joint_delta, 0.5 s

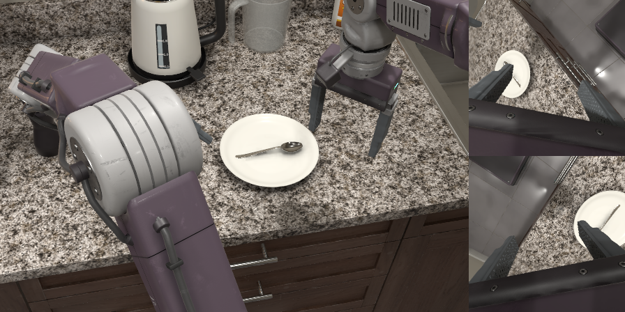R joints -14 36 73 0 71 57, 492 -80 234, 0 0 -100, 69 73 0, 93. L joints 22 28 94 37 71 -5, 455 188 253, 10 -57 -82, -51 68 -53, 101. Torso joints 777. Camera -134 248 946, 64 -15 -75, -21 -98 2

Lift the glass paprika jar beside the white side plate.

R481520503499479871492 L525646474781468582496
